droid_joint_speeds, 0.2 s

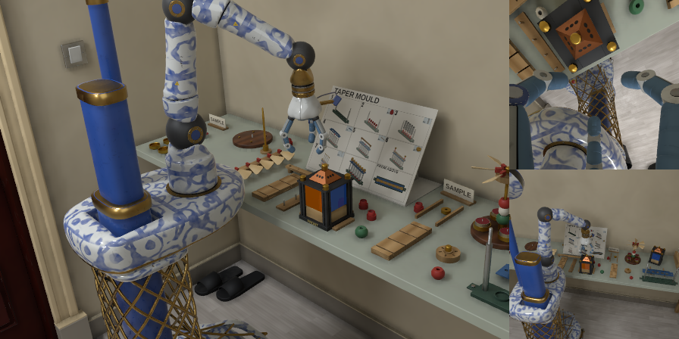R joints 4 -1 -43 123 3 56 100, 292 -236 254, 5 1 -100, -85 -52 -5, 69, tips 0 -41 144, 37 21 145, -37 22 145. Torso joints 532. Base. Camera -738 -1346 891, 55 72 -42, 77 -63 -8

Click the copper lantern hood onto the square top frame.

[0.06, -0.35, 0.00, 0.08, -0.28, 0.18, 0.10, 0.51, 0.000, 0.000, 0.000, 0.000, 0.000, 0.000, 0.000, 0.000, 0.000, 0.000, 0.000, 0.000, 0.00]
